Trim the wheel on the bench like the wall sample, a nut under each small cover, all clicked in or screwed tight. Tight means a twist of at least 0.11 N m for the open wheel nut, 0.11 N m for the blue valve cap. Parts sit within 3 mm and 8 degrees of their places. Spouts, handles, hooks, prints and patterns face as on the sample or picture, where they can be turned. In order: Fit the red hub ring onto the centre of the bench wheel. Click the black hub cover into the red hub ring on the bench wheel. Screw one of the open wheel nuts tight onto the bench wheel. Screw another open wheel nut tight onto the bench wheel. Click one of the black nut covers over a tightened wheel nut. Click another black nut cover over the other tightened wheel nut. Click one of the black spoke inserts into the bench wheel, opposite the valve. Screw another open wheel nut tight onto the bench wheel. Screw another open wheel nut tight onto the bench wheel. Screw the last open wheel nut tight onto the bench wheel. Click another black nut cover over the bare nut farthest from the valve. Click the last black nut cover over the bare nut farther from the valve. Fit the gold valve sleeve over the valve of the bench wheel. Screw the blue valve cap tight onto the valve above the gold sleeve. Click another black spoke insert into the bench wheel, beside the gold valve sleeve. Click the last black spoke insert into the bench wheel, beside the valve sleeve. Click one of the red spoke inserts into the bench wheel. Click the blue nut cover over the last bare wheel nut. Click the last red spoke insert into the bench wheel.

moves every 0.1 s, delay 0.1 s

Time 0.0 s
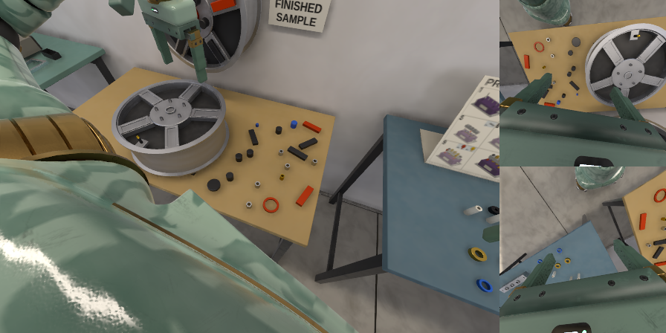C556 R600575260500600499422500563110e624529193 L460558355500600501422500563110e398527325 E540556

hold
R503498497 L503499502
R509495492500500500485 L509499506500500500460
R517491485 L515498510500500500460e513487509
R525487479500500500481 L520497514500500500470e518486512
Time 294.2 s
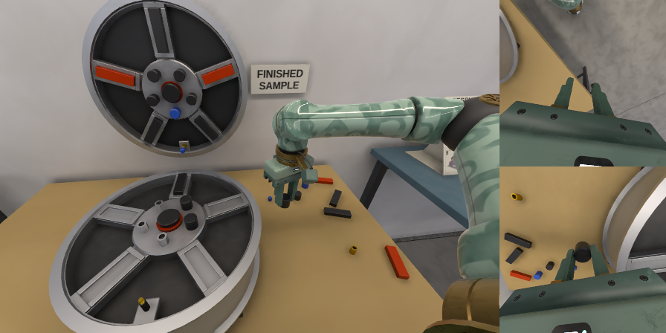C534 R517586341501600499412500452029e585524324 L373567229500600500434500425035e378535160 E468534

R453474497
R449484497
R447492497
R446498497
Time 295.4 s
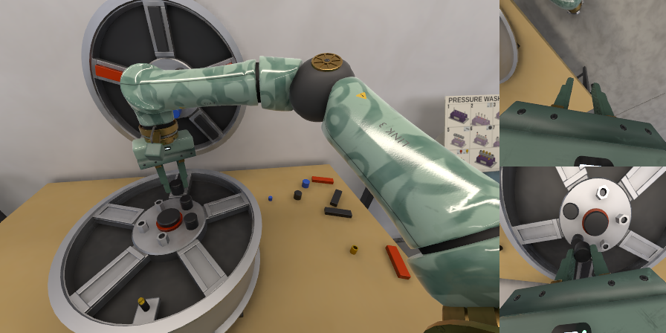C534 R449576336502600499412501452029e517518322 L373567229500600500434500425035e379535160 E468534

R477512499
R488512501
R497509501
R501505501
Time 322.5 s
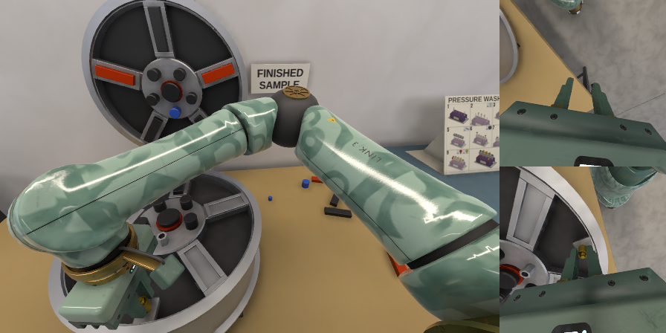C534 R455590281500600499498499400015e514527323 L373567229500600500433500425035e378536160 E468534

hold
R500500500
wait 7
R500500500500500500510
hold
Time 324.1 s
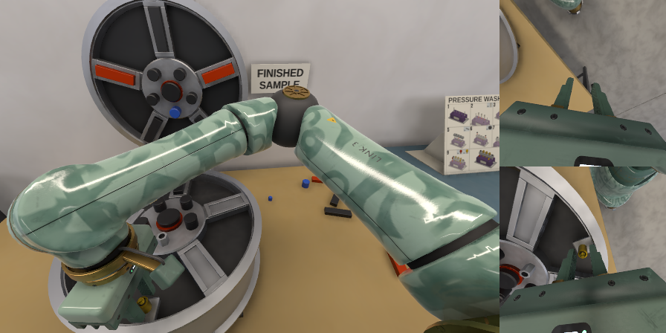C534 R456589281500600499498499400025e514525323 L373567229500600500433500425035e378536160 E468534

R508477512500494500500
R515477523500489500500
R520485532500485500500
R523493538500483500500
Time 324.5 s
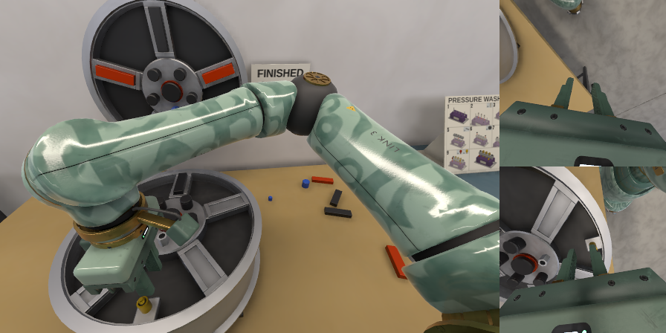C534 R461580290500600499513499401025e524523327 L373567229500600500433500425035e378536160 E468534

R525498540500482500500
R526499540501481499500
R525500540501482499500
R525500540501482500503e534518508
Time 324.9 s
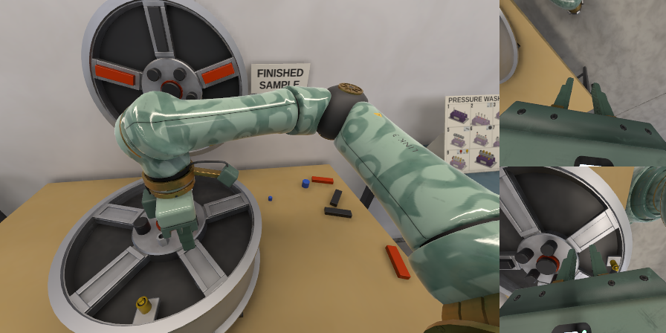C534 R472579308500600499540499409025e540529332 L373567229500600500433500425035e378536160 E468534

R525500540501482500500e532518506
R525500540500482500500e529515503
R525499540500482499500e527513501
R525500540501482499500
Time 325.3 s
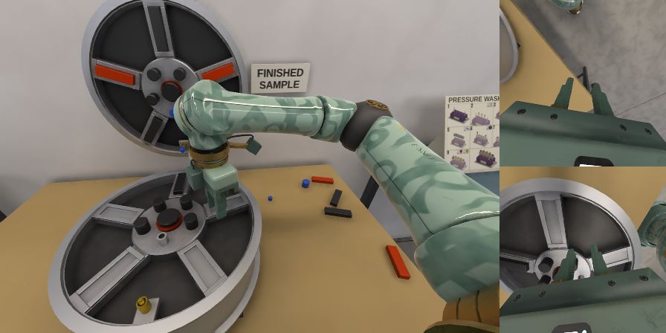C534 R483580326500600499564499423028e554536334 L373567229500600500433500425035e378536160 E468534

R525501540501482500500
R524502540501482500500
R524505540501481500500
R524509539501481500503
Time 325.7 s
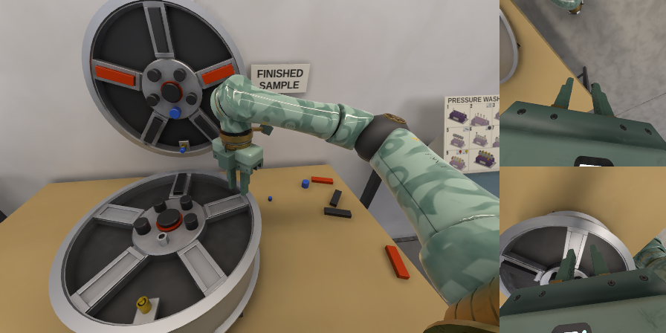C534 R493581345500600499583500445028e563542334 L373567229500600500433500425035e378536160 E468534

R524515537501482500500
R522519536501482500500
R521523535501482500500
R519527532500482500500
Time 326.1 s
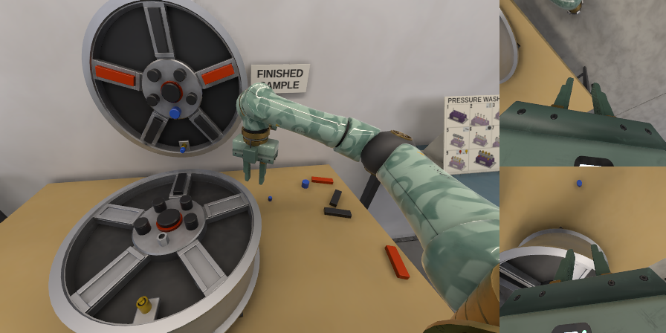C534 R503589361500600499595500470031e568551333 L373567229500600500433500425035e378536160 E468534

R518529531500482500500
R518531530501481500500
R517532529502481500500
R516532529501482500500
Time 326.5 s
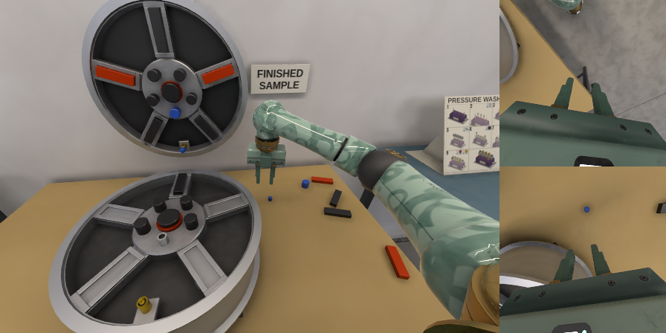C534 R512603375500600499600500498031e567561331 L373567229500600500433500425035e378536160 E468534

R515531527501483500500
R513530523501484500500
R510527517501488500500
R505523511501493501500
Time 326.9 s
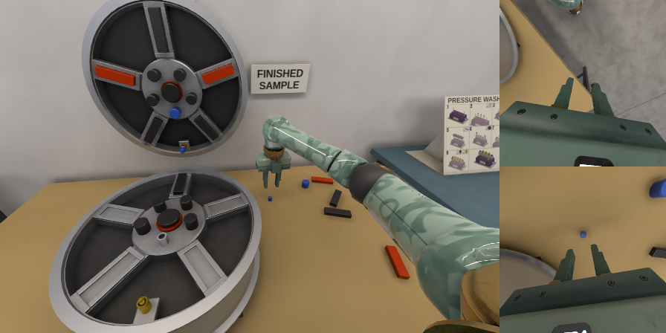C534 R518616385501600498598500521031e563567330 L373567229500600500433500425035e378536160 E468534

R501516505501497501500
R499509501501499500500
hold
hold
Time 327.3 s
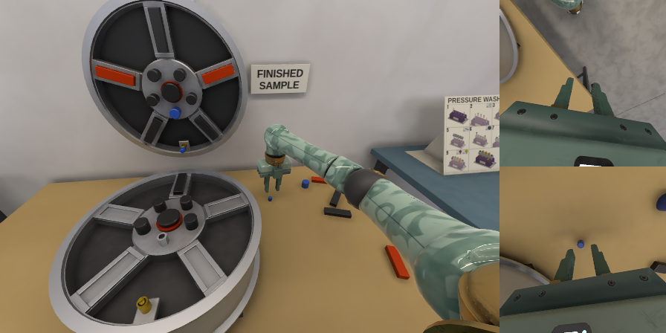C534 R518621386500600499597500524031e562569330 L373567229500600500433500425035e378536160 E468534

R500500500
hold
hold
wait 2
R499505499
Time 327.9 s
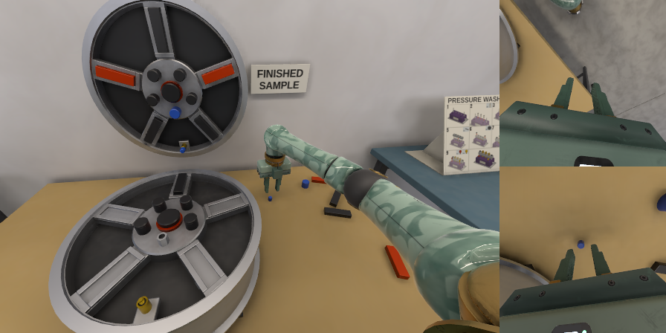C534 R518621386500600499597500524031e562569330 L373567229500600500433500425035e378536160 E468534

R498511498
R498516498
R498518498
R499516498
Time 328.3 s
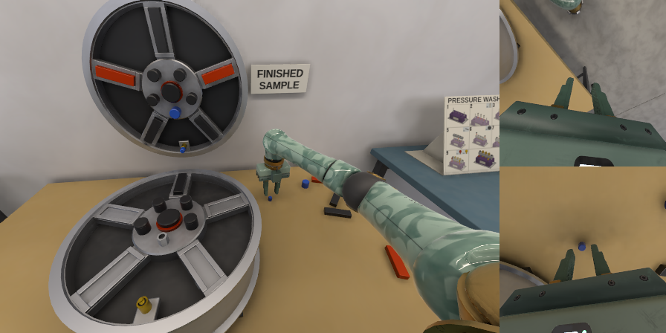C534 R518627386500600499597500524031e561572329 L373567229500600500433500425035e378536160 E468534

R499511499
R500507500501500500500
R500504500
R501502500
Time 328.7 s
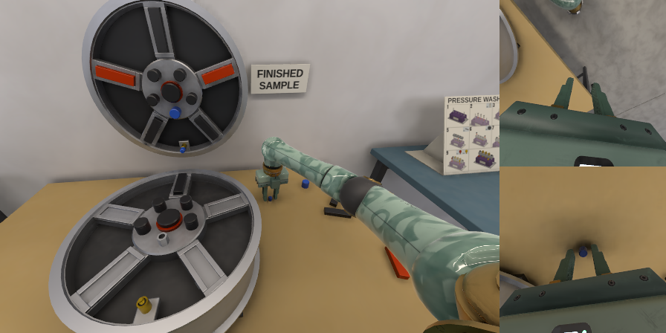C534 R517632385500600500597500524031e561574328 L373567229500600500433500425035e378536160 E468534

hold
hold
R500499499500500500468
hold
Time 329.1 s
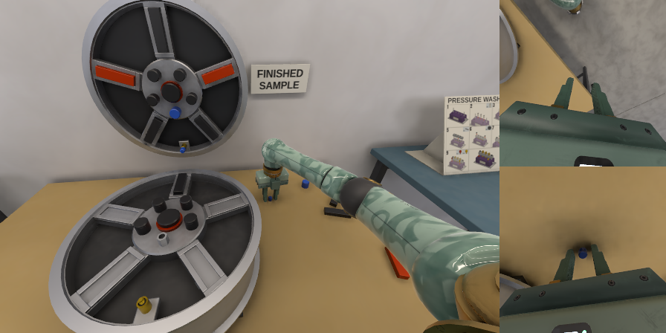C534 R517632385500600500597500524029e561574328 L373567229500600500433500425035e378536160 E468534

hold
hold
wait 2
R500490500
R500480499
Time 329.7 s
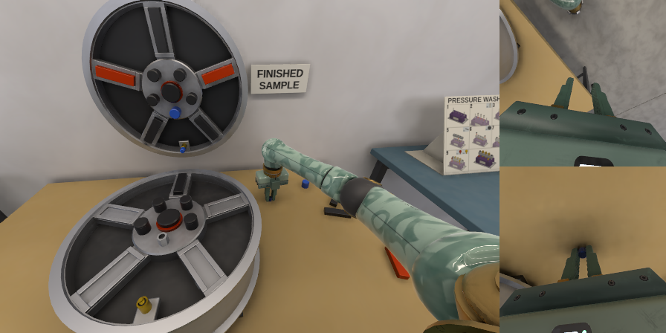C534 R517632385500600500597500524014e561573328 L373567229500600500433500425035e378536160 E468534

R499468494
R498460487
R496456479499498500500
R495456473499496500500
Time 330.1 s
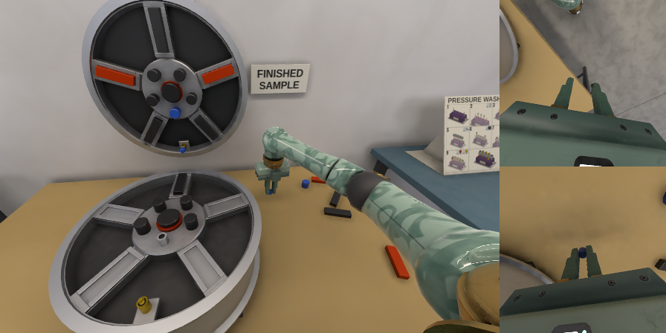C534 R516617382500600500597500524014e567568329 L373567229500600500433500425035e378536160 E468534

R495457469499490500500
R494459467499484500500
R494461467499482500500
R493461467499482500500
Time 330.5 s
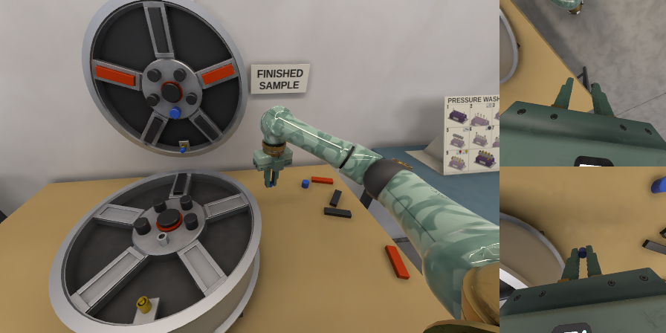C534 R514598368500600501591500541014e573559330 L373567229500600500433500425035e378536160 E468534

R491463466499482500500
R488465463499482500500
R484470461499482499500e498474504
R480476459499481499500e492473505
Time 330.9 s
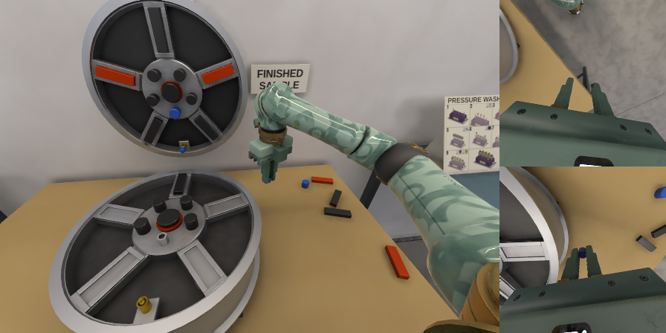C534 R510582353500600501577500564014e574549331 L373567229500600500433500425035e378536160 E468534

R475483458499481500500e486481505
R471489458499482500500
R469495458499482500500
R468498459499482500500
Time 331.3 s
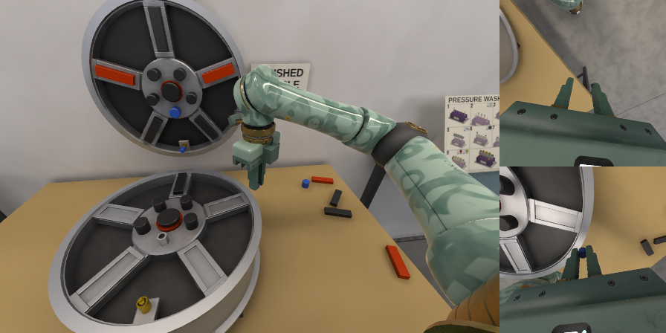C534 R498576335500600500556499583014e565543333 L373567229500600500433500425035e378536160 E468534

R468499460499482501500e468493504
R468500460500482501500e466493503
R468500460500482501500
R468500460499482500500
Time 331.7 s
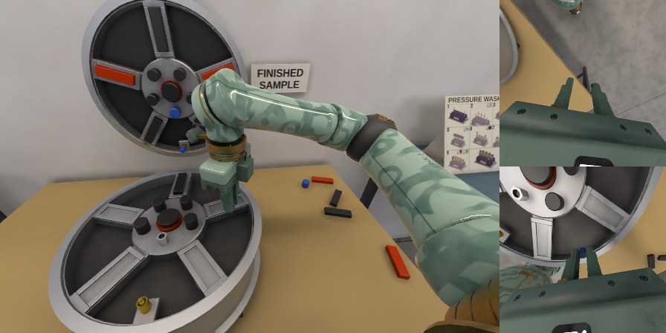C534 R484576317500600500531500595014e549540335 L373567229500600500433500425035e378536160 E468534

R467499460499482500500
R468499459500482501500
R469500460500482501500
R469501461500483501500
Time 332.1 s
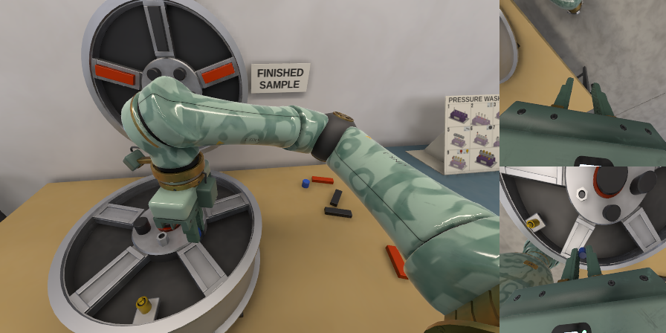C534 R470575299500600500504500600014e529539331 L373567229500600500433500425035e378536160 E468534

R471503464500484500500
R474505468499485500500e463511484
R480508476499489501500
R487511483500494501500
